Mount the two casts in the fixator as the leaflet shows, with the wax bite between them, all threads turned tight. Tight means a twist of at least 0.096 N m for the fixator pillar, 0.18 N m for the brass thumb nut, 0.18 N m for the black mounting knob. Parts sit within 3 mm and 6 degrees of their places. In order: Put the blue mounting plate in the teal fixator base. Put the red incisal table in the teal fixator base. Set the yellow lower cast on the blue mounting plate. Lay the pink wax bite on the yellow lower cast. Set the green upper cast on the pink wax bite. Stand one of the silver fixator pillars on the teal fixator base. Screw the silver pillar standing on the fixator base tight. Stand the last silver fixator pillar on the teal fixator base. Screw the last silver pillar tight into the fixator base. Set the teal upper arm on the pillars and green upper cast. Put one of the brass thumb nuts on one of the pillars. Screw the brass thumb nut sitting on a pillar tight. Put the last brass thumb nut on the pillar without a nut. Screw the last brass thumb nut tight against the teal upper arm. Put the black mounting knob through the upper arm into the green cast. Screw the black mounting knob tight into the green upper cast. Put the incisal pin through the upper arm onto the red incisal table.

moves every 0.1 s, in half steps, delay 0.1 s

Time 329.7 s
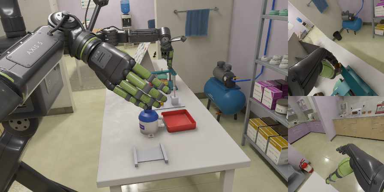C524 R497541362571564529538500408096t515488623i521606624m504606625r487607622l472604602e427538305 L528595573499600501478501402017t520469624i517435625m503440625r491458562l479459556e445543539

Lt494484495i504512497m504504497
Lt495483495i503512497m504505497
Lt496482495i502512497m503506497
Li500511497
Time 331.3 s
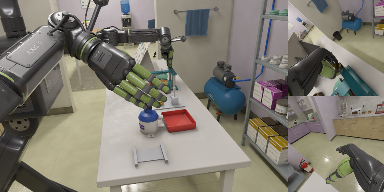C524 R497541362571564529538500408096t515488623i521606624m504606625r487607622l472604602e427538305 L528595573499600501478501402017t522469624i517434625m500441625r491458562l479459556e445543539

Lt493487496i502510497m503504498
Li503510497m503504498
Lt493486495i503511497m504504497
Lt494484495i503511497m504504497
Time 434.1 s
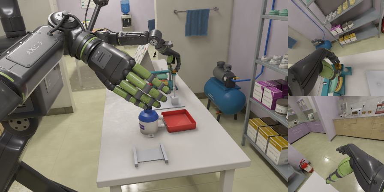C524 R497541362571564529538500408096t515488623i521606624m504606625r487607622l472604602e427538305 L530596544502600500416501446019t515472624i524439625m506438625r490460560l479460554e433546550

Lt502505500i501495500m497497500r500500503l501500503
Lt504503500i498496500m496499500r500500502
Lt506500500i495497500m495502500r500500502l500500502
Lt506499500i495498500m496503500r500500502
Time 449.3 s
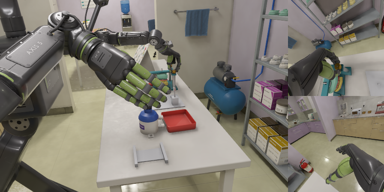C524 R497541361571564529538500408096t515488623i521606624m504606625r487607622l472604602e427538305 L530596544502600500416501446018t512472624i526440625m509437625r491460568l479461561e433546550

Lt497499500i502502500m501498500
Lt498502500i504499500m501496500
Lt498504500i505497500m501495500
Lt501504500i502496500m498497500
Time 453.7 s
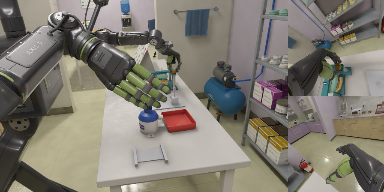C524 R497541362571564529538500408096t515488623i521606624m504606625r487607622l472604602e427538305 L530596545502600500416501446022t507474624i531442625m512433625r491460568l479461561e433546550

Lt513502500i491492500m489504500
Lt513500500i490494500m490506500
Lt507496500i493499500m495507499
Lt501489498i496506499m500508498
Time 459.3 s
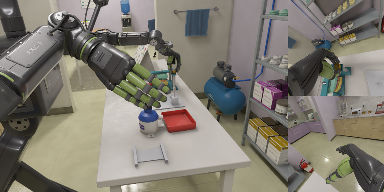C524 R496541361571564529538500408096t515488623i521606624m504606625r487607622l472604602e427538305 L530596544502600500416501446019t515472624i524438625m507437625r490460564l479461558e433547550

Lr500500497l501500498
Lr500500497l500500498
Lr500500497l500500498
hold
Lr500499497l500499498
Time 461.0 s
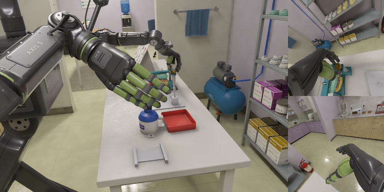C524 R497541362571564529538500408096t515488623i521606624m504606625r487607622l472604602e427538305 L530596545502600500416501446028t516477625i525434625m504434625r490460560l479460554e433547550

Lt504497500i496500500m498504500l500500501
Lt500491499i497505499m501506499l500500501
Lt497485497i498510498m504509497r500500501
Lt497483496i499512498m504510497
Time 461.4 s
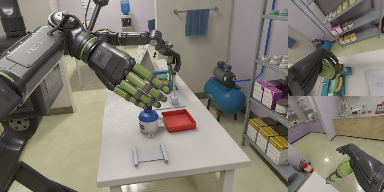C524 R497541362571564529538500408096t515488623i521606624m504606625r487607622l472604602e427538305 L530596545502600500416501446022t522473624i519434625m500439625r490460562l478460555e433547550

Lt494487497i500510498m503505499r500500501l501500501
Li501510498
Lt494486496i502510497m502504498
Lt494485495i503510497m503504497
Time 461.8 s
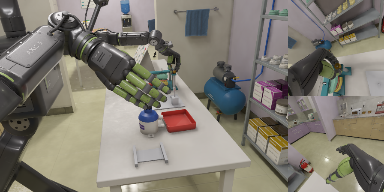C524 R497541361571564529538500408096t515488623i521606624m504606625r487607622l472604602e427538305 L530596544502600500416501446018t519472625i519437625m503441625r490460563l479460556e433547550

Lt494484495i503510497m503504497
Li502511497m503504497
Lt496483495i501511497m503505497
Lr500500501
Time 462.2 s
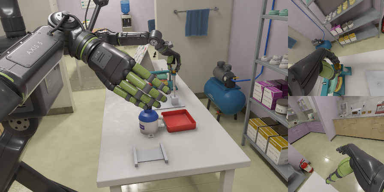C524 R497541361571564529538500408096t515488623i521606624m504606625r487607622l472604602e427538305 L530596544502600500416501446018t513472624i524440625m508438625r490460563l479460556e433547550

Lt499483496i499510497m501506498
Lt499501500i503500500m502498500
Lt499504500i504497500m501495500
Lt500504500m499495500
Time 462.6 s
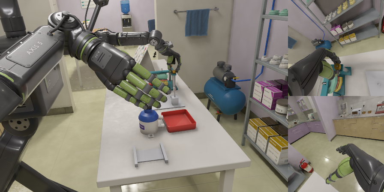C524 R497541361571564529538500408096t515488623i521606624m504606625r487607622l472604602e427538305 L530596544502600500416501446018t509472624i528442625m512436625r490460564l479460557e433547550

Lt503503500i499495500m495497500
Lt509502500i494494500m491501500
Lt512500500i491493500m490504500
Lt510498500i492496500m492506500
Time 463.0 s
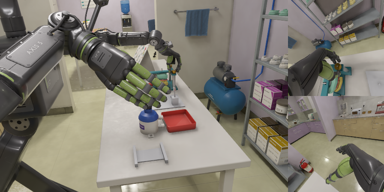C524 R497541362571564529538500408096t515488623i521606624m504606625r487607622l472604602e427538305 L530596545502600500416501446027t513476624i528436625m507432625r490460564l479460557e433547550

Lt504494500i495501500m497506500
Lt499487498i497508499m502509498
Lt497483496i498512498m504510497
Lt493486497i500511498m503507498
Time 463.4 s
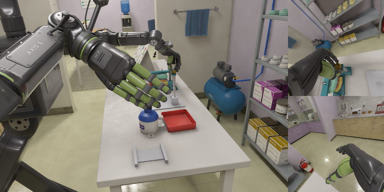C524 R497541362571564529538500408096t515488623i521606624m504606625r487607622l472604602e427538305 L530596544502600500416501446019t521472624i519435625m500440625r490460564l479460557e433547550

Lm503505498
Lt494486496i502510497m503504498
Lt495485495i502510497
Lt495484495i502510497m503505497
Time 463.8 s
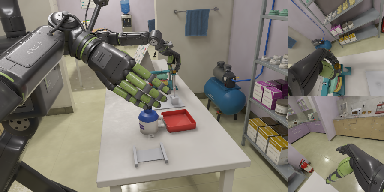C524 R497541361571564529538500408096t515488623i521606624m504606625r487607622l472604602e427538305 L530596544502600500416501446018t517472625i520438625m504440625r490460564l479460557e433547550

Li502510497m503505497
Lt497483495i501511497m504505497
Li500511497
Lt499483496
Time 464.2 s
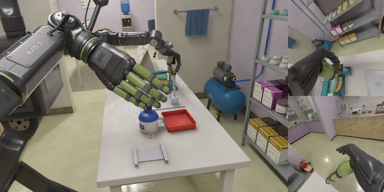C524 R497541361571564529538500408096t515488623i521606624m504606625r487607622l472604602e427538305 L530596544502600500416501446018t511472624i525441625m509437625r490460564l479460557e433547550

Lt499500500i502500500m502499500
Lt499504500i504498500m501496500
Lt500505500i505497500m500495500
Lt502504500i502496500m497497500
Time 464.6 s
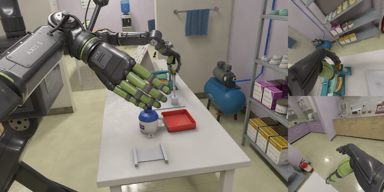C524 R497541361571564529538500408096t515488623i521606624m504606625r487607622l472604602e427538305 L530596544502600500416501446020t509473624i528441625m512435625r490460564l479460557e433547550

Lt507502500i496494500m493500500
Lt511500500i491493500m490503500
Lt511499500i490494500m491505500
Lt507496500i493499500m495505499
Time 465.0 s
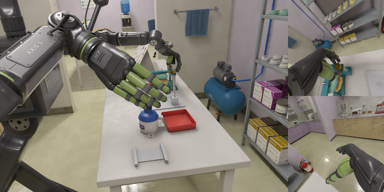C524 R497541362571564529538500408096t515488623i521606624m504606625r487607622l472604602e427538305 L530596545502600500416501446028t515476624i526435625m505433625r490460564l479460557e433547550

Lt501490499i497506500m500507499
Lt498484497i499511498m503510497
Lt497483496i499511497m504510497
Lt494487497i500510498m503505499
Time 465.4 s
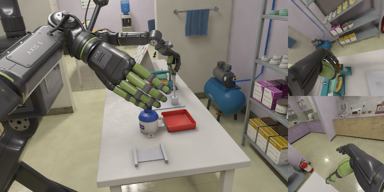C524 R497541362571564529538500408096t515488623i521606624m504606625r487607622l472604602e427538305 L530596544502600500416501446017t521471624i519436625m501441624r490460564l479460557e433547550

Li501510498
Lt493486496i502510497m502504498
Li502510497m503504498
Lt495484495i502510497m504504497
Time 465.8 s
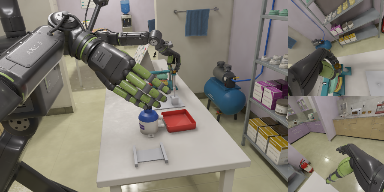C524 R497541361571564529538500408096t515488623i521606624m504606625r487607622l472604602e427538305 L530596544502600500416501446017t518472625i520438625m504441625r490460564l479460557e433547550

Lt495484495i502511497m504504497
Lt496483495i501511497m503505497
Li500511497
Lt499483496m500506498
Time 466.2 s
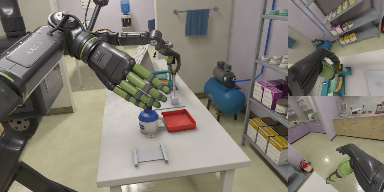C524 R497541361571564529538500408096t515488623i521606624m504606625r487607622l472604602e427538305 L530596544502600500416501446017t511472624i526441625m510437625r490460564l479460557e433547550

Lt499502500i503499500m501497500
Lt499505500i505497500m501494500
Lt501505500i503496500m499495500
Lt505504500i499494500m495498500
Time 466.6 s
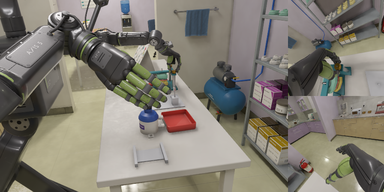C524 R497541361571564529538500408096t515488623i521606624m504606625r487607622l472604602e427538305 L530596544502600500416501446021t508474624i529441625m512434625r490460564l479460557e433547550

Lt510502500i493493500m491502500
Lt512499500i490494500m490505500
Lt509497500i492497500m493506500
Lt503492499i495503499m498507499
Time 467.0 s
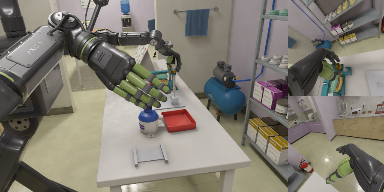C524 R497541362571564529538500408096t515488623i521606624m504606625r487607622l472604602e427538305 L530596545502600500416501446028t518477624i524433625m502434625r490460564l479460557e433547550

Lt498486498i498509499m502509498
Lt497483496i499512498m504510497
Lt494486497i500510498m503506498
Li501510497m503505498
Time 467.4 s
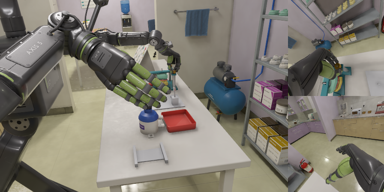C524 R497541361571564529538500408096t515488623i521606624m504606625r487607622l472604602e427538305 L530596544502600500416501446017t520471624i519437625m502442625r490460564l479460557e433547550

Lt494486496m503504498
Lt494485496i502510498m503504498
Li502511498m503504498
Lt495484495i502511497m503504497
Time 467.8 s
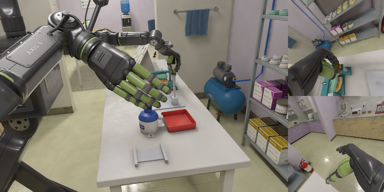C524 R497541361571564529538500408096t515488623i521606624m504606625r487607622l472604602e427538305 L530596544502600500416501446018t517472625i521438625m505440625r490460564l479460557e433547550

Lt496483495i501511497m503505497
Lt497482495i500511497m502506497
hold
Lt499501500i503500500m502498500
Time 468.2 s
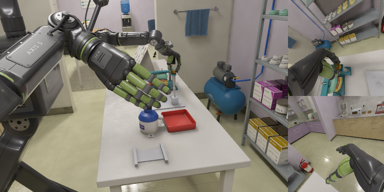C524 R497541361571564529538500408096t515488623i521606624m504606625r487607622l472604602e427538305 L530596544502600500416501446017t510472624i526442625m510437625r490460564l479460557e433547550

Lt500504501i505497500m501495500
Lt500505500m500495500
Lt503504500i500496500m497497500
Lt508502500i495494500m492501500
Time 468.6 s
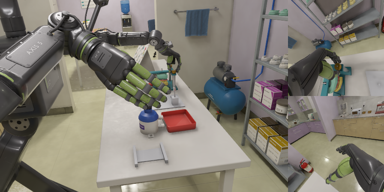C524 R497541362571564529538500408096t515488623i521606624m504606625r487607622l472604602e427538305 L530596545502600500416501446023t509475625i531440625m512432625r490460564l479460557e433547550

Lt512500500i491493500m490504500
Lt511499500i491495500m491505500
Lt505495499i494500499m496506499
Lt500488498i497507499m501508498
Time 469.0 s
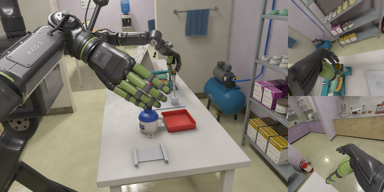C524 R497541362571564529538500408096t515488623i521606624m504606625r487607622l472604602e427538305 L530596545502600500416501446027t520476625i522433625m501435625r490460564l479460557e433547550

Lt497483497i498511498m504510497
Lt493486497i500511498
Lm502505499
Lm502504498
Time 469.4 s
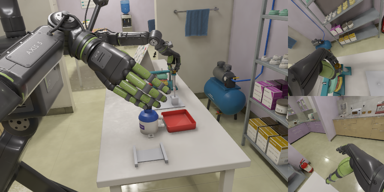C524 R497541361571564529538500408096t515488623i521606624m504606625r487607622l472604602e427538305 L530596544502600500416501446017t520471624i518437625m502441624r490460564l479460557e433547550

Lt495486496i502510497m503504498
Lt495485496m503504498
Li502511497m504504497
Lt496484495i502511497m504505497
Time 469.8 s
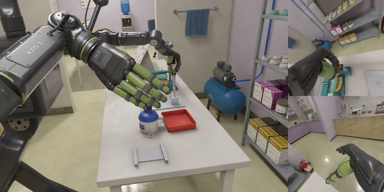C524 R497541361571564529538500408096t515488623i521606624m504606625r487607622l472604602e427538305 L530596544502600500416501446018t516472625i522438625m505439625r490460564l479460557e433547550

Lt497483495
Lt498483496i500511498m501506498
Lt498500500i502501500m502499500
Lt499503500i503498500m501496500
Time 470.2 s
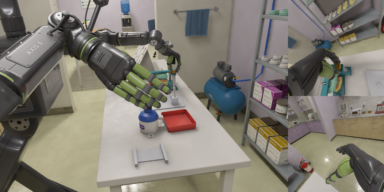C524 R497541361571564529538500408096t515488623i521606624m504606625r487607622l472604602e427538305 L530596544502600500416501446017t510471624i527442625m511437625r490460564l479460557e433547550

Lt499504500i504497500m500495500
Lt501504500i502496500m498496500
Lt505503500i498495500m494499500
Lt510501500i492493500m490503500
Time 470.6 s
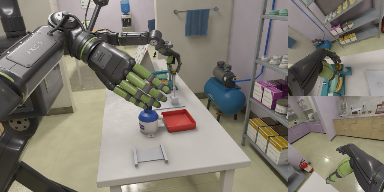C524 R497541362571564529538500408096t515488623i521606624m504606625r487607622l472604602e427538305 L530596545502600500416501446025t509475624i531439625m511432625r490460564l479460557e433547550

Lt512499500i490494500m490505500
Lt508497500i492498500m494506500
Lt502491499i496504499m499507499
Lt498485497i498510498m503509497
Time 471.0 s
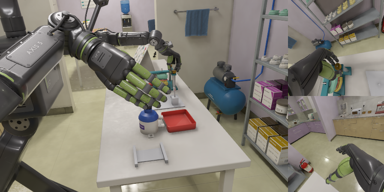C524 R497541362571564529538500408096t515488623i521606624m504606625r487607622l472604602e427538305 L530596545502600500416501446026t521476625i520432625m500436625r490460564l479460557e433547550

Lt497483496i499512498m504510497
Lt494486497i500510498m503505499
Li501510498
Lt494486496i502510497m503504498
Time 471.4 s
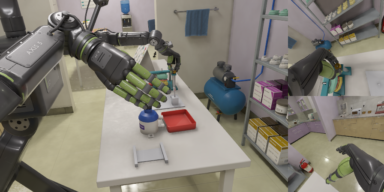C524 R497541361571564529538500408096t515488623i521606624m504606625r487607622l472604602e427538305 L530596544502600500416501446017t520472625i518437625m503442625r490460564l479460557e433547550

Lt494485495i502510497
Lt494484495i503511497m504504497
Li502511497m504504497
Lt496483495i501511497
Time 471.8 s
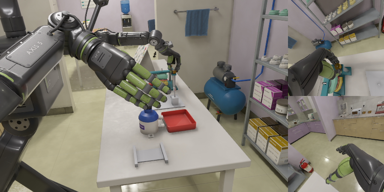C524 R497541361571564529538500408096t515488623i521606624m504606625r487607622l472604602e427538305 L530596544502600500416501446018t515472625i522439625m506439625r490460564l479460557e433547550

Lt497482495i500511497m502505497
Lm500506498
Lt499501500i503500500m502498500
Lt500505500i504497500m500495500
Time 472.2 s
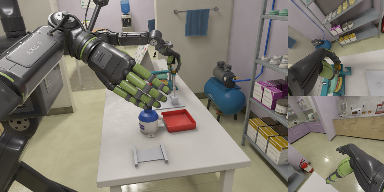C524 R497541361571564529538500408096t515488623i521606624m504606625r487607622l472604602e427538305 L530596544502600500416501446017t508471624i527443625m511436625r490460564l479460557e433547550

Li504496501
Lt504504500i500495500m496498500
Lt509502500i494494500m492501500
Lt512500500i490494500m489504500
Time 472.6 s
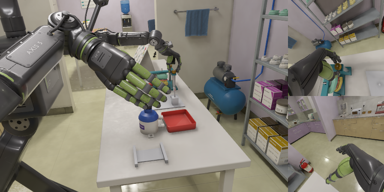C524 R497541362571564529538500408096t515488623i521606624m504606625r487607622l472604602e427538305 L530596545502600500416501446026t509476624i531439625m511432625r490460564l479460557e433547550

Lt510498500i491496500m492506500
Lt505494499i495501499m497506499
Lt500487498i497507498m502509498
Lt497483497i499511498m504510497
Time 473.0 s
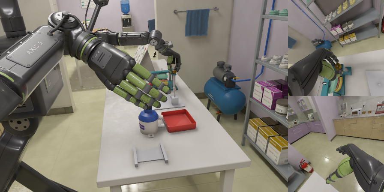C524 R497541362571564529538500408096t515488623i521606624m504606625r487607622l472604602e427538305 L530596545502600500416501446024t522475624i520433625m500438625r490460564l479460557e433547550

Lt493486497i500511498m503506498
hold
Lm502504498
Lt495486496i502510497m503504498
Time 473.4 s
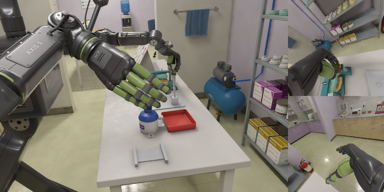C524 R497541361571564529538500408096t515488623i521606624m504606625r487607622l472604602e427538305 L530596544502600500416501446017t519471624i519438625m503441625r490460564l479460557e433547550

Lt495485496m503504498
Lt495484496i503511498m504505498
Lm503505497
Lt497483495i501511497m503505497
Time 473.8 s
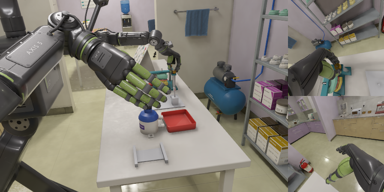C524 R497541361571564529538500408096t515488623i521606624m504606625r487607622l472604602e427538305 L530596544502600500416501446018t514472625i523439625m507438625r490460564l479460557e433547550

Li499510497
Lt498500500i502501500m502498500
Lt499503500i504498500m501496500
Lt499505500i504497500m500495500
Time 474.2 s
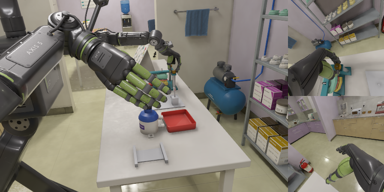C524 R497541361571564529538500408096t515488623i521606624m504606625r487607622l472604602e427538305 L530596544502600500416501446018t509472624i527442625m512436625r490460564l479460557e433547550

Lt502504500i501496500m497497500
Lt507503500i496494500m493500500
Lt511501500i492493500m490503500
Lt511499500i491494500m490505500
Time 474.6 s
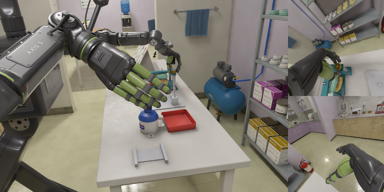C524 R497541362571564529538500408096t515488623i521606624m504606625r487607622l472604602e427538305 L530596545502600500416501446027t511477624i529437625m509432625r490460564l479460557e433547550

Lt507496500i493499500m495506500
Lt501489499i496506499m500508499
Lt497484497i498511498m504510497
Lt497483496i499511498m504509497
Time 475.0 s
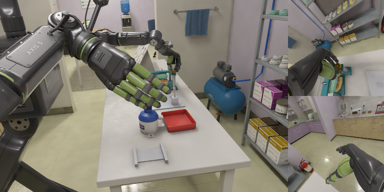C524 R497541362571564529538500408096t515488623i521606624m504606625r487607622l472604602e427538305 L530596545502600500416501446021t522473624i519434625m500439625r490460564l479460557e433547550

Lt494487497i500510498m503505499
hold
Li501509497m501504498
Lt495486496i501509497
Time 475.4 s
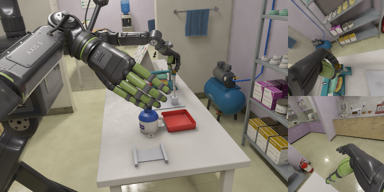C524 R497541361571564529538500408096t515488623i521606624m504606625r487607622l472604602e427538305 L530596544502600500416501446017t519472625i518437625m503441625r490460564l479460557e433547550

Lt495486496i501509497m501504498
Li501509497
Lm502504498
Lt496486496
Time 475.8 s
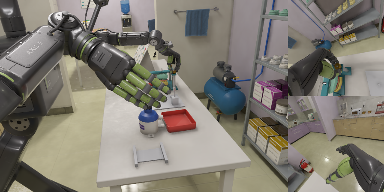C524 R497541361571564529538500408096t515488623i521606624m504606625r487607622l472604602e427538305 L530596544502600500416501446018t518472625i520438625m504440625r490460564l479460557e433547550

hold
Lt500489497i500505499m499504498
Lt501499499i502499500m498498499
Lt502504500i503495500m497495500
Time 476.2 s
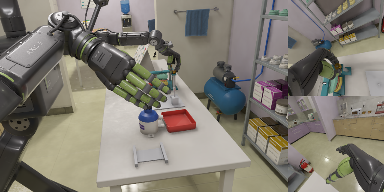C524 R497541361571564529538500408096t515488623i521606624m504606625r487607622l472604602e427538305 L530596544502600500416501446019t517472625i521438625m505440625r490460564l479460557e433547550

Lt501504500
Lt499503500i502498500m500496500
Lt498502500i502500500m502498500
Lt497501500i502501500
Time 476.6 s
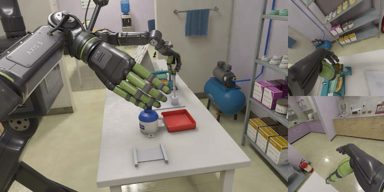C524 R497541362571564529538500408096t515488623i521606624m504606625r487607622l472604602e427538305 L530596545502600500416501446027t519476625i524433625m502435625r490460564l479460557e433547550

Lt501500500i500499500m499500500
Lt499500500i499497500m501498500r500500501l500500501
Lt498500499m503496500r500500502l500501503
Lt498500499i499498500
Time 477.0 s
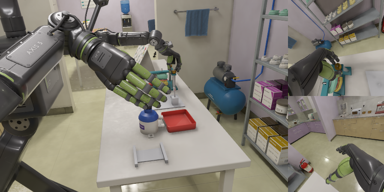C524 R497541362571564529538500408096t515488623i521606624m504606625r487607622l472604602e427538305 L530596545502600500416501446029t517477625i524432625m504433625r490460564l479460557e433547550

Lt499494500i500504500m501504500
L496498498t500496500i500504500m500504500
Lt500496500i500504500m500504500
Lt500501500i500504500m500504500
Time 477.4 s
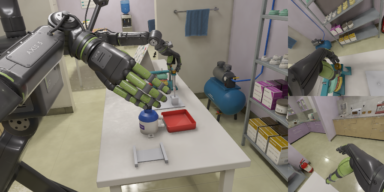C524 R497541362571564529538500408096t515488623i521606624m504606625r487607622l472604602e427538305 L530596544502600500416501446024t515473624i524434625m506434625r490460566l479461559e433547550

Li500504500m500504500
Li500505500m500505500
Lt500497500i499501500m500501500
Lt501490498i499503499m500503498r500499498l500500499
Lt501484496i499506498m500506497r500500497l500500497
Lt501484495i499508497m500507496r500500497l501500497
